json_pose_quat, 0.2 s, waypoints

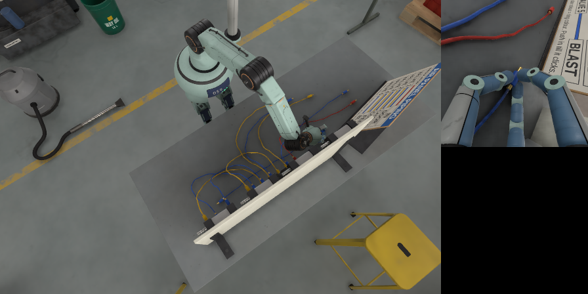R 607 274 865, -2 81 -58, 87 30 39, 10, tips 0 -10 145, 12 6 146, -10 12 148. Base. Camera 837 -365 2083, -35 14 -93, 55 83 -8
{"arm": {"position": [0.607, 0.274, 0.865], "rotation": [0.237, -0.443, -0.772, -0.390], "gripper": 0.010, "thumb": [0.000, -0.010, 0.145], "index": [0.012, 0.006, 0.146], "middle": [-0.010, 0.012, 0.148]}, "base": [0.000, 0.000, 0.000]}

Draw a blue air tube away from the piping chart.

{"arm": {"position": [0.608, 0.275, 0.857], "rotation": [0.236, -0.444, -0.772, -0.388], "gripper": 0.000, "thumb": [0.000, -0.009, 0.143], "index": [0.006, 0.003, 0.141], "middle": [-0.004, 0.002, 0.141]}}
